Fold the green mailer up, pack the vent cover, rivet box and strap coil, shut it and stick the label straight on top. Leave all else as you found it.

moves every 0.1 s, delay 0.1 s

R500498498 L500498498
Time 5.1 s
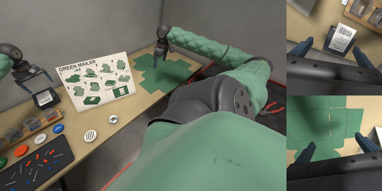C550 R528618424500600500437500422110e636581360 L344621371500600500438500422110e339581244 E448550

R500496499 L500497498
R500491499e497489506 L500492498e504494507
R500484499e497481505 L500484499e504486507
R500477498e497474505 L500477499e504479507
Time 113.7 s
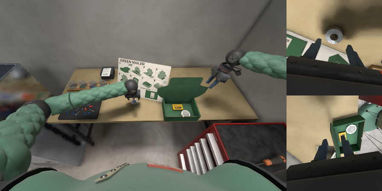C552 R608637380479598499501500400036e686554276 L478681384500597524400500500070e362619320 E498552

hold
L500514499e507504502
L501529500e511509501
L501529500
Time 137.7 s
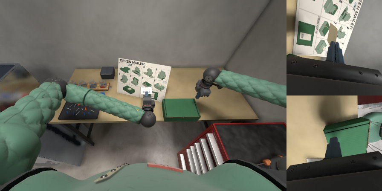C552 R595660371500600500500500400000e680580281 L510646368500517599500401517000e392608345 E498552

L562509470508500500500e573528507
L562509472506500500500e571526501
L562511474503501500500e569524496
L563514477e567525491
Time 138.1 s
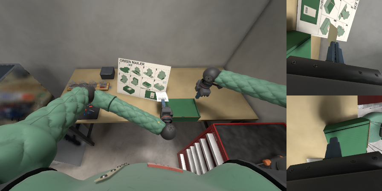C552 R594660372500600500500500400000e679580281 L536651357500509600500400509000e422620346 E498552

L563516482e558540475
L563518489e546557456
L557520495e538559447
L536514498e525539462
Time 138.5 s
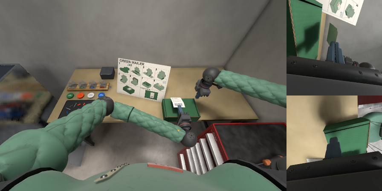C552 R594660372500600500500500400000e679580281 L564659352499509600500400509000e443641330 E498552

L510504500
hold
hold
hold
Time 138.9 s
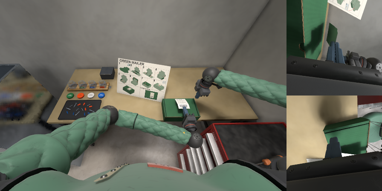C552 R594660372500600500500500400000e679580282 L566661352500509600500400509000e445644327 E498552

hold
L500498498
L499497497
hold
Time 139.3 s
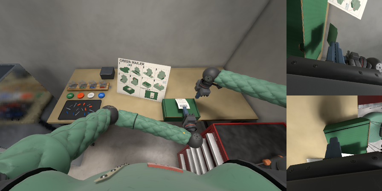C552 R594660372500600500500500400000e679580282 L567660352500509600500400509000e445644327 E498552

hold
hold
hold
R479503498 L499507499e501511488
R458507497 L499516498e498522477
